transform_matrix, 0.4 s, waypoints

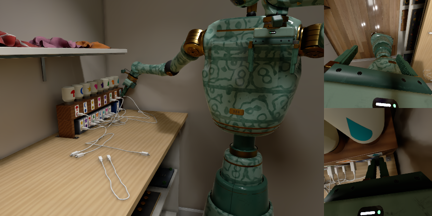R -111 -862 120, 18 -49 -85, -94 -34 0, 11. L 295 141 358, 0 0 -100, 0 -100 0, 110. Base. Camera 1132 299 412, -81 -55 -22, -56 83 0
right matrix: 0.293 -0.939 0.181 -0.111 -0.803 -0.344 -0.487 -0.862 0.520 -0.002 -0.854 0.120; gripper: 0.011
left matrix: 1.000 0.002 -0.001 0.295 0.002 -1.000 0.000 0.141 -0.001 0.000 -1.000 0.358; gripper: 0.110
base: 0.000 0.000 0.000

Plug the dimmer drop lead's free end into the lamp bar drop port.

right matrix: 0.297 -0.938 0.177 -0.112 -0.808 -0.346 -0.477 -0.860 0.509 -0.001 -0.861 0.118; gripper: 0.026
left matrix: 1.000 0.002 -0.001 0.294 0.002 -1.000 0.000 0.141 -0.001 0.000 -1.000 0.359
base: 0.000 0.001 -0.001
